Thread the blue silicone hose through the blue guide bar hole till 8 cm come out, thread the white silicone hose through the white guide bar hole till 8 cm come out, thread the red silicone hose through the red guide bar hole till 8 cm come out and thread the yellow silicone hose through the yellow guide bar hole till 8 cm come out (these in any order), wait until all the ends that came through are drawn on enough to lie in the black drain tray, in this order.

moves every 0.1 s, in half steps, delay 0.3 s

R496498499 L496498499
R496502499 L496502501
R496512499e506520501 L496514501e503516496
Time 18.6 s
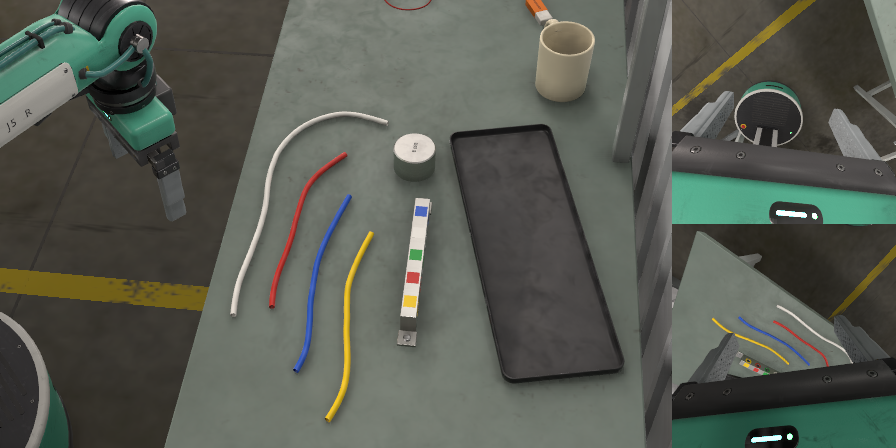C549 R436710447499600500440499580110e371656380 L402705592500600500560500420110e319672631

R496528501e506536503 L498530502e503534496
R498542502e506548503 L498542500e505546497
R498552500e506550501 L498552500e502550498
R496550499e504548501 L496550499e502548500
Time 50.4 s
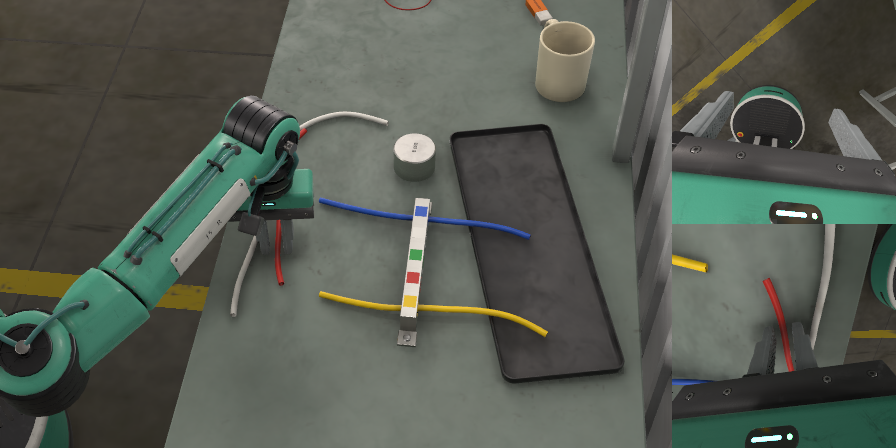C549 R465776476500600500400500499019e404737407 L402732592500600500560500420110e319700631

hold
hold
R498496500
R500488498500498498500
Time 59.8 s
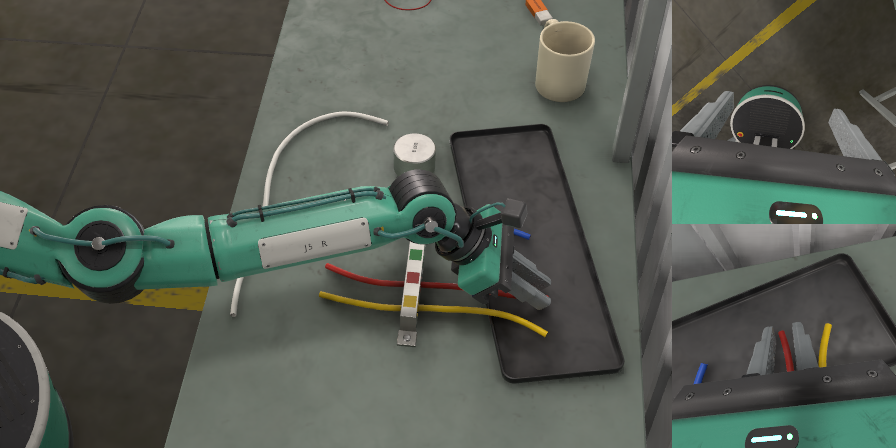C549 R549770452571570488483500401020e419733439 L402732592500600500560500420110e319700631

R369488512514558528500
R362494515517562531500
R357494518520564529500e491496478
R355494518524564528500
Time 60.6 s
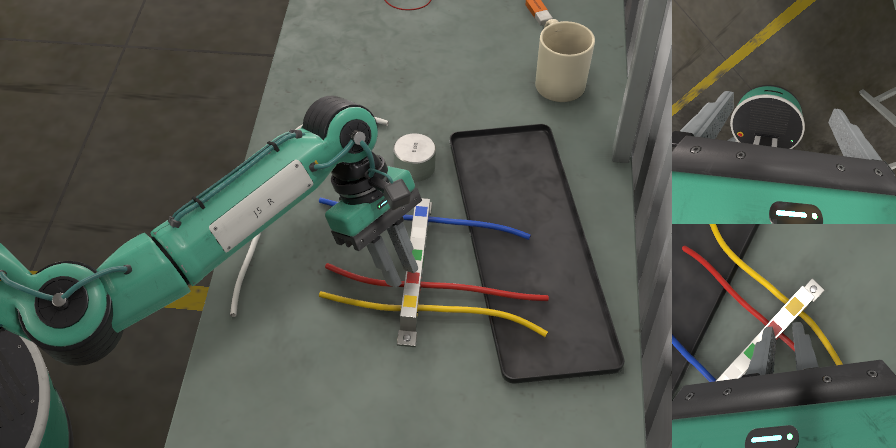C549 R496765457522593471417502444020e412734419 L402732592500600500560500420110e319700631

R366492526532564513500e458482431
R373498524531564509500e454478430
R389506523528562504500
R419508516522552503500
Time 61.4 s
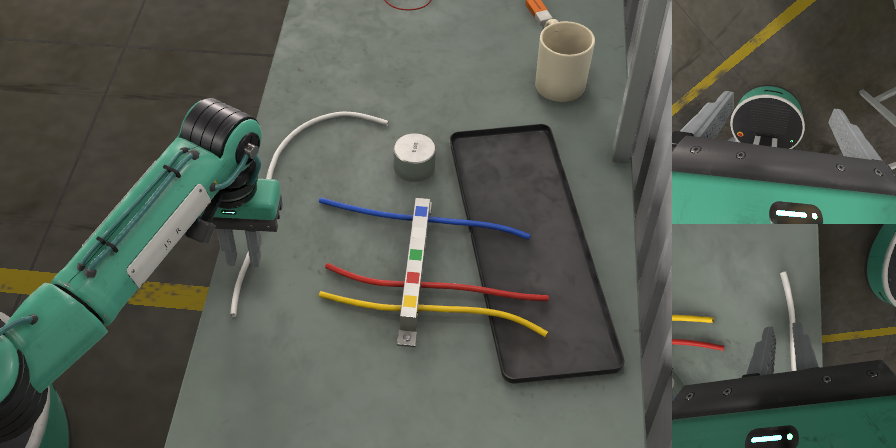C549 R453766464500600499402501518020e395727393 L401732592500600500560500420110e319700631

hold
hold
hold
hold
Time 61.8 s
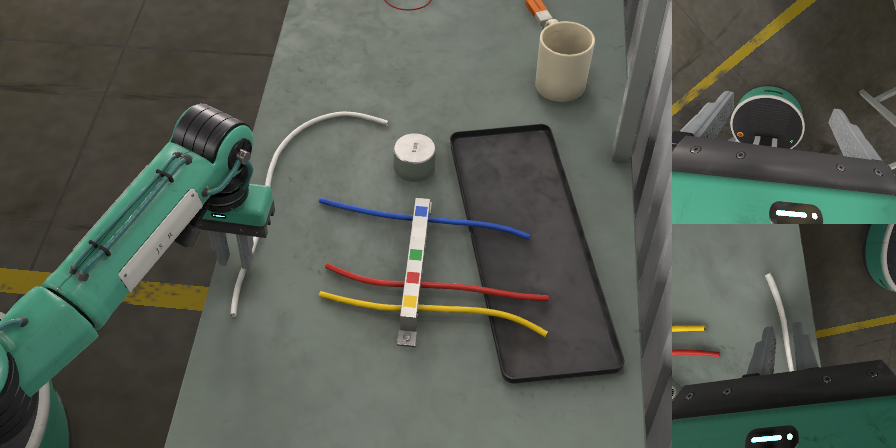C549 R453767464500600500402500521020e394726393 L402732592500600500560500420110e319700631

R500498500
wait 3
R498510500500498500500
R498524500500496500500
R498538500500496500500
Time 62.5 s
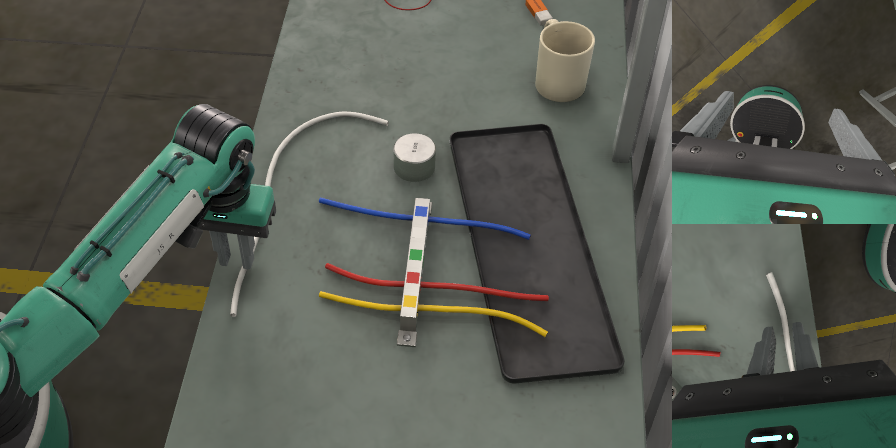C549 R453767464500600500402500521020e395726393 L402732592500600500560500420110e319700631

R498540500500496500500
R496532499500496498500
R496518499
hold
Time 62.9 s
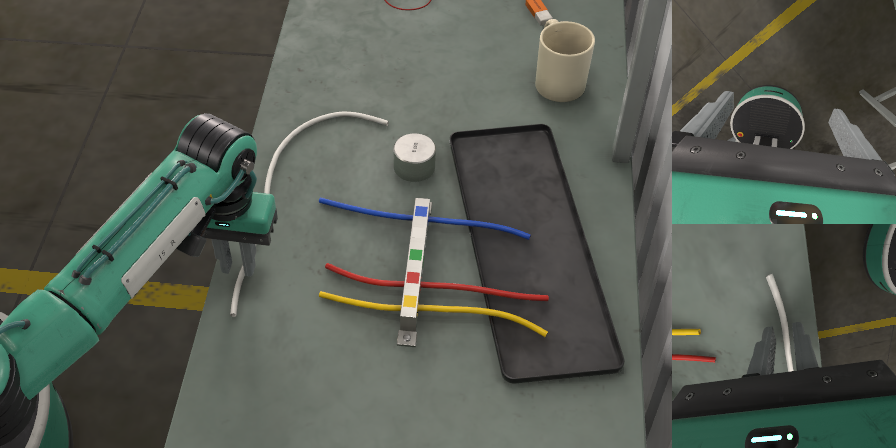C549 R453774464499600500402499518020e394727392 L402732592500600500560500420110e319700631

R498498500500500500480
hold
hold
R498498502
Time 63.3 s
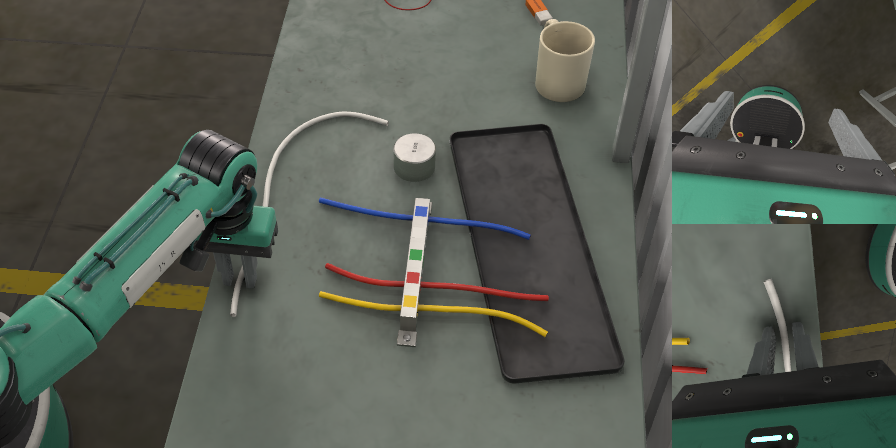C549 R453777464500600500401500517019e394727392 L402732592500600500560500420110e319700631

R498496502
R502490502500498500500
R510482504500494500500
R523470510500478500500
R538460516498460500500
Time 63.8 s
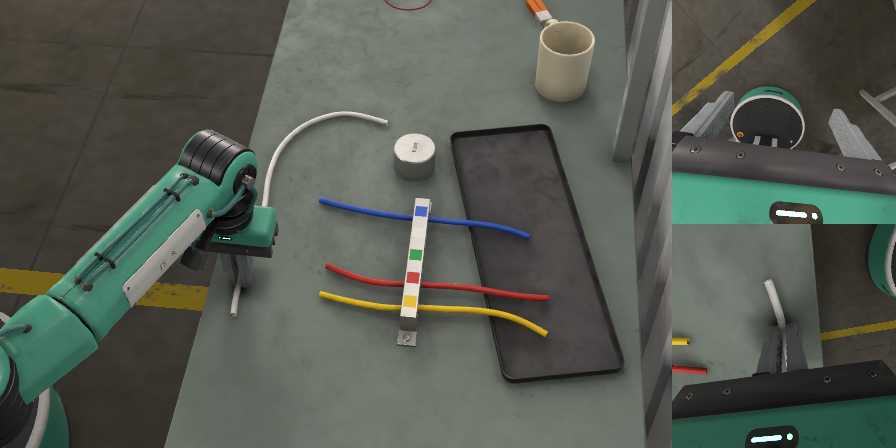C549 R453776464500600500401500516006e394727392 L402732592500600500560500420110e319700631

R550458520498442500500
R555464521500432498500
R559476521500426498500
R561488522498424498500
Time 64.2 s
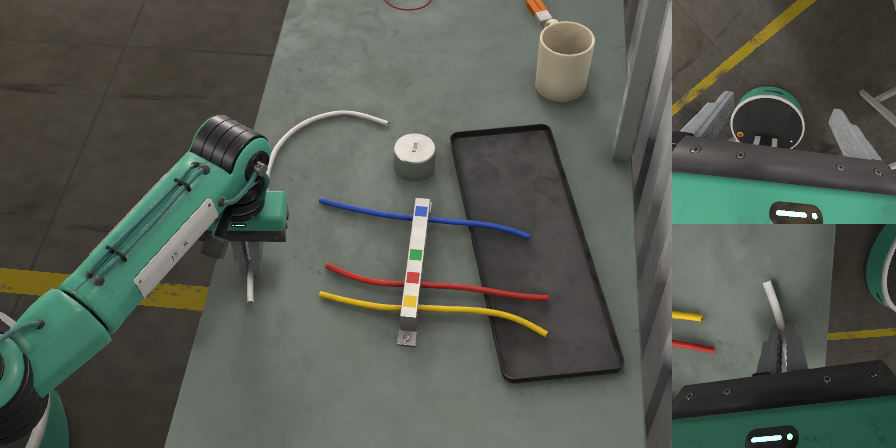C549 R461769467499600500401499489006e400732400 L402732592500600500560500420110e319700631

R561498524498426500500
R561502524500426498500
R561508524500426498500
R561514522498428498500
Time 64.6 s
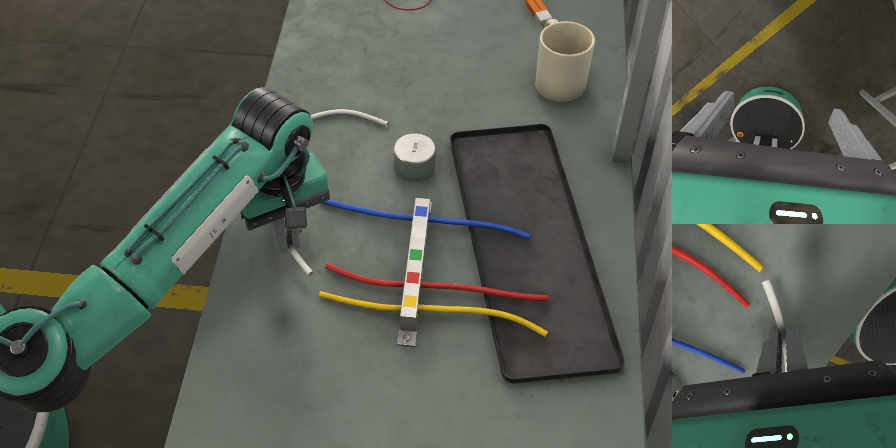C549 R473766472499600500417500445006e407736412 L402732592500600500560500420110e319700631

R557520521498436498500
R553520521500446498500
R538514514500466498500
R521508507500482498500
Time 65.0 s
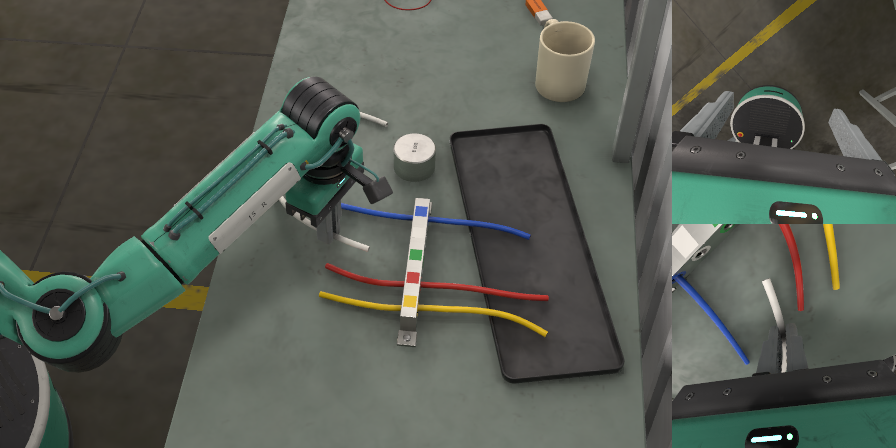C549 R488769477499600500461499408006e414736425 L402732592500600500560500420110e319700631

R508502503
hold
hold
hold
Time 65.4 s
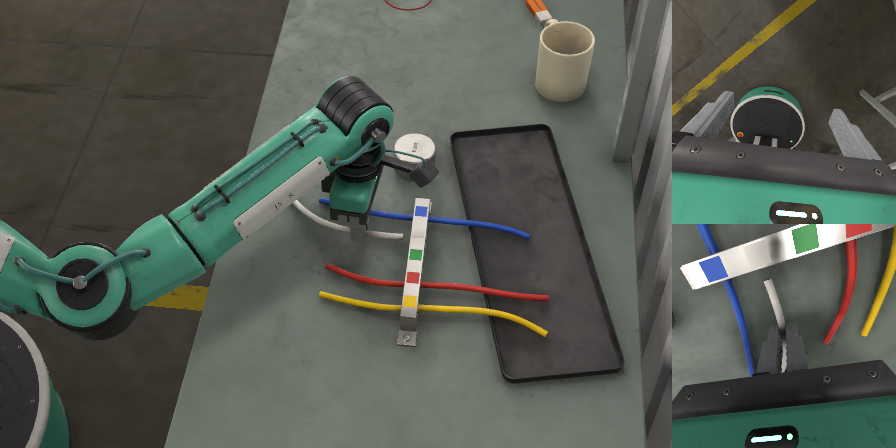C549 R494772479499600500477500403006e416736431 L402732592500600500560500420110e319700631

R500498498
R505498497
R509498495
R513498494
R521496495
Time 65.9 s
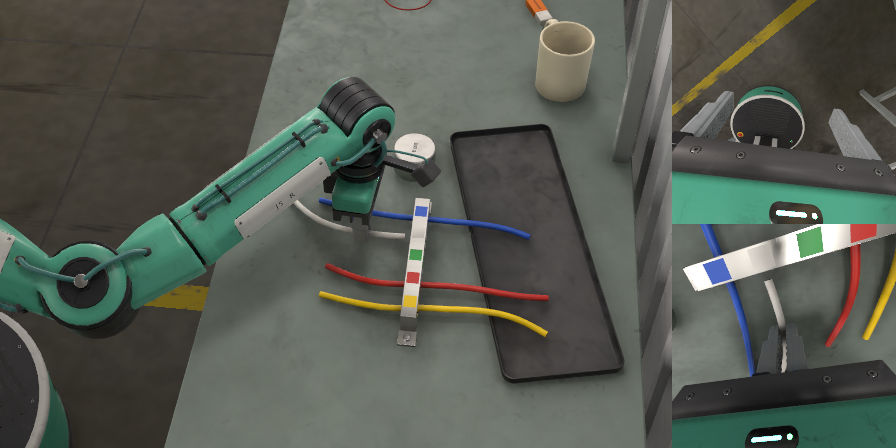C549 R494772479500600500477500403006e416736431 L402732592500600500560500420110e319700631

R529496496
R533498497
R533498495
R527498496
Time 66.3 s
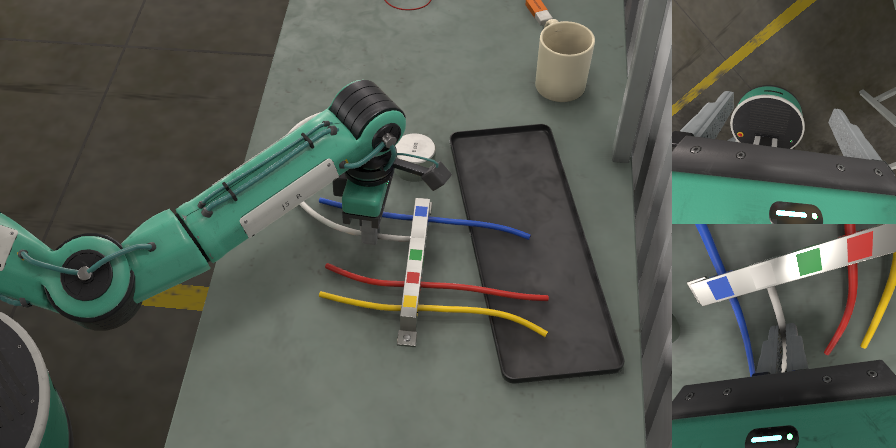C549 R499772478499600500477500403006e418734436 L402732592500600500560500420110e319700631

R519496497
hold
hold
R496498499
